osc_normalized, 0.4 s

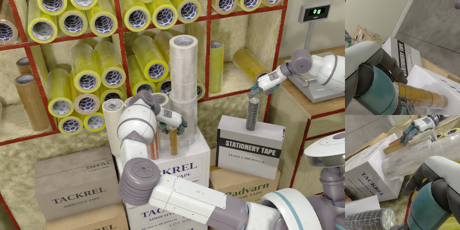R 764 -57 1113, 46 7 -88, -3 100 6, 45, tips 21 13 153, 22 102 154, 8 54 93. L 748 380 1021, 34 -14 -93, 35 94 -1, 35, tips 23 -29 154, 30 -85 155, 6 -83 155. Camera -419 690 2122, 74 -20 -64, -29 -96 -4

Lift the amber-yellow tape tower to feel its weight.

[0.000, 0.000, 0.000, 0.000, 0.000, 0.000, 0.25, 0.000, 0.000, 0.000, 0.000, 0.000, 0.000, 0.000, 0.000, 0.000, 0.000, 0.000, 0.000, 0.000, 0.000, 0.000, 0.26, -0.002, 0.047, 0.001, 0.001, -0.041, 0.001, -0.001, -0.044, 0.002]
